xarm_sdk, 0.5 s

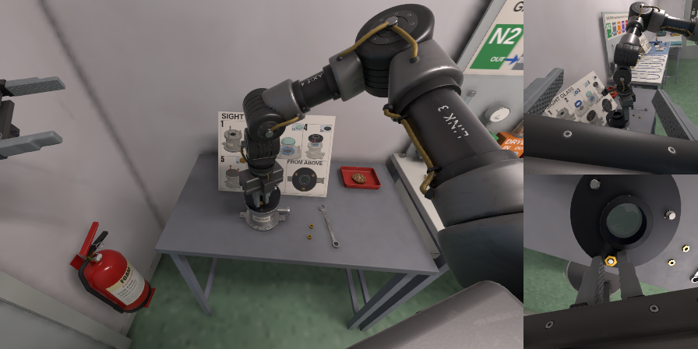R 523 -168 144, 0 1 -100, 14 -99 -1, 18. L 554 181 476, 0 -100 4, -94 -1 -34, 110. Base. Camera 128 -28 640, 69 -25 -68, -34 -94 0
right.set_servo_cartesian([522.6, -167.9, 143.9, -179.7, 0.0, 8.1])
right.set_gripper_position(140)
left.set_servo_cartesian([554.0, 180.5, 475.9, -83.9, -69.7, 174.3])
left.set_gripper_position(850)
base.move(0.0, 0.0, 0.0)

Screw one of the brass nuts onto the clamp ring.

right.set_servo_cartesian([522.2, -168.6, 139.5, -179.7, 0.0, 7.8])
right.set_gripper_position(71)
left.set_servo_cartesian([554.2, 180.5, 475.8, -83.9, -69.7, 174.3])
base.move(0.1, 0.0, 0.0)
